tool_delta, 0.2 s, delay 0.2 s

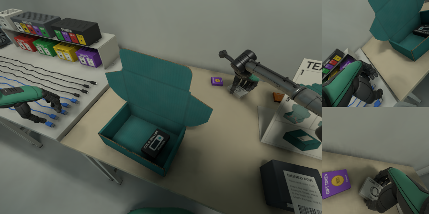R 373 477 516, 1 100 1, 85 -1 52, 50, tips 15 12 124, 21 78 125, 4 78 125, -13 78 122, -27 74 109. L -364 376 284, 4 100 7, -57 8 -82, 35, tips 15 -22 124, 21 -72 125, 4 -72 125, -13 -73 121, -28 -74 109. Base. Head 0 42. Camera 1278, 0 77 64, 100 0 0

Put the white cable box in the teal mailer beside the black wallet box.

R483481465500500480485t500513499i500492499m500495499r500498500l500499500 L500500500500500500499t500500500i500500500m500501500l500500500 E501500
